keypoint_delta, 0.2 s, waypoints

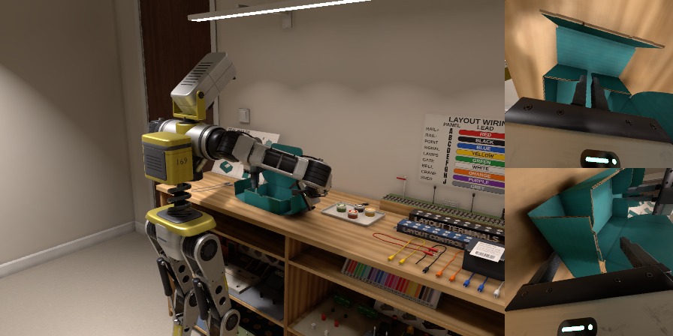R 197 579 1607, -36 55 75, -40 -82 41, 109. L 9 578 1798, 0 100 -1, 72 1 69, 10. Base. Camera 647, 0 26 97, 100 1 0

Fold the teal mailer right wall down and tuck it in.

R496489505500500499501500500 L499511500501500503495499497 B500500500
